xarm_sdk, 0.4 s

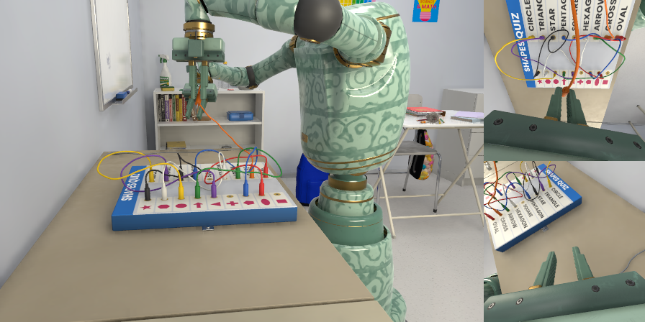R 501 -136 151, 27 65 -71, 92 -39 -1, 30. L 505 298 264, 3 13 -99, -97 23 0, 11. Base. Camera 549 1228 359, -15 -95 -26, -99 15 1
right.set_servo_cartesian([501.4, -135.8, 150.7, -179.5, -44.8, 66.7])
right.set_gripper_position(233)
left.set_servo_cartesian([504.6, 298.3, 264.3, -179.9, 7.7, -103.5])
left.set_gripper_position(82)
base.move(0.0, 0.0, 0.0)

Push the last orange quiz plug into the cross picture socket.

right.set_servo_cartesian([501.4, -135.6, 150.6, -179.5, -44.8, 66.6])
left.set_servo_cartesian([456.3, 389.3, 229.4, -180.1, -11.8, -90.7])
left.set_gripper_position(3)
base.move(0.0, 0.1, 0.0)
